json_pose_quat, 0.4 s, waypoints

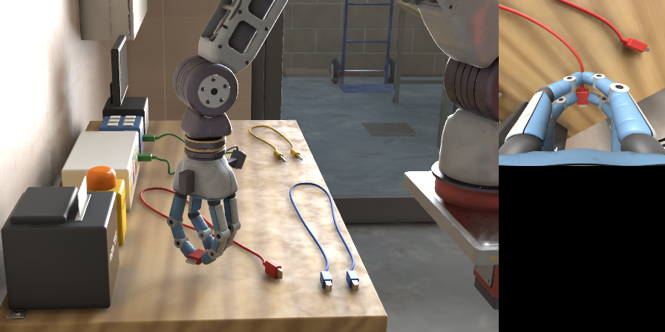R 780 135 45, 0 0 -100, -75 66 0, 0, tips 18 -3 146, 18 6 146, -18 16 145, -18 -14 145. Base. Camera 846 1181 536, -12 -94 -32, -99 12 1
{"arm": {"position": [0.780, 0.135, 0.045], "rotation": [0.002, -0.410, 0.912, 0.001], "gripper": 0.000, "thumb": [0.018, -0.003, 0.146], "index": [0.018, 0.006, 0.146], "middle": [-0.018, 0.016, 0.145], "ring": [-0.018, -0.014, 0.145]}, "base": [0.000, 0.000, 0.000]}

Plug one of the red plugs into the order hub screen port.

{"arm": {"position": [0.780, 0.135, 0.069], "thumb": [0.018, 0.033, 0.117], "index": [0.018, -0.042, 0.101], "middle": [-0.018, -0.031, 0.110], "ring": [-0.018, 0.033, 0.109]}}
